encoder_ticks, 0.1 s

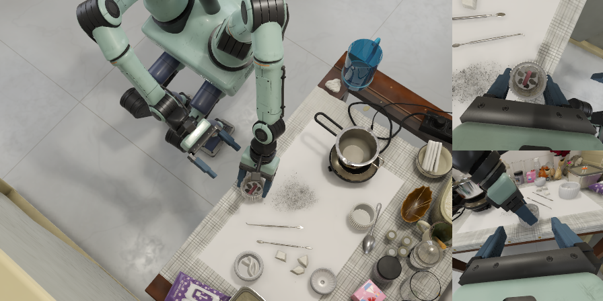R joints -40 50 8 108 126 32 1, 223 350 74, 0 95 -31, 100 0 0, 94. L joints 12 -7 -36 130 40 14 104, 223 453 38, 41 10 -91, 24 -97 0, 65. Torso joints 19. Camera 608 736 1467, -27 -27 -92, -63 78 -4
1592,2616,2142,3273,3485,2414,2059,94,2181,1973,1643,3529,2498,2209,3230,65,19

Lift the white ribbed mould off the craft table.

1592,2616,2142,3273,3485,2414,2059,94,2181,1973,1643,3529,2499,2210,3229,77,19
